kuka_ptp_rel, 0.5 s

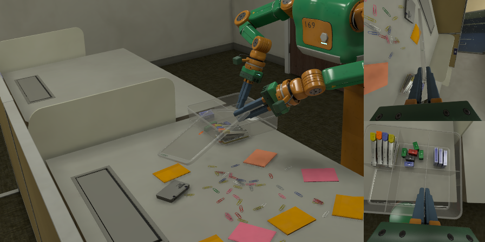R joints 42 68 -82 142 -155 78 83, 309 -191 43, 44 -2 -90, -5 -100 0, 2. L joints 64 57 -78 90 116 -26 -130, 497 104 156, 54 -69 -48, 39 -30 87, 9. Torso joints 755. Camera 1131 1105 668, -38 -84 -40, -89 45 -10

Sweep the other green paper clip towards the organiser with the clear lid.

R: PTP_REL {A1 0.03, A2 -0.03, A3 0.02, A4 -0.06, A5 0.06, A6 -0.01, A7 -0.04}
R: GRIP(3.9)
L: PTP_REL {A1 3.64, A2 2.89, A3 -0.51, A4 1.89, A5 -0.93, A6 -5.52, A7 4.00}
L: GRIP(6.0)
